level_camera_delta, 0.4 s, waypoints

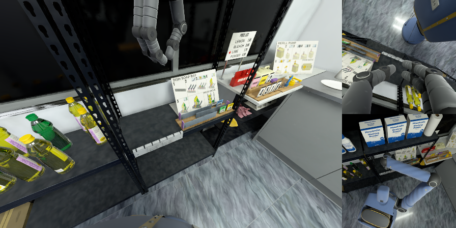R -18 78 317, -1 100 0, -70 0 -71, 15, tips 0 -20 176, 15 18 178, -15 18 178. Base. Head 12 42. Camera 629, 0 67 74, 100 0 0

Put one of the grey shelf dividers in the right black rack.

R499600500500500500501i500500500m500500500 B500500500
